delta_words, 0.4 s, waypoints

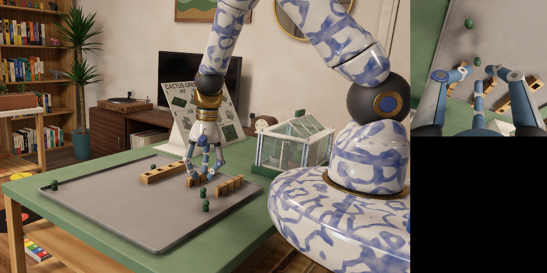R 14 335 897, -1 100 0, -81 -1 58, 28, tips 0 -22 147, 19 11 147, -19 11 146. Base. Camera 410, 1 25 97, 100 -6 0

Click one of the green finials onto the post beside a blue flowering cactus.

R right 2 down 43 near 5 ccw 1 open 1i500500499m500500500 B500500500
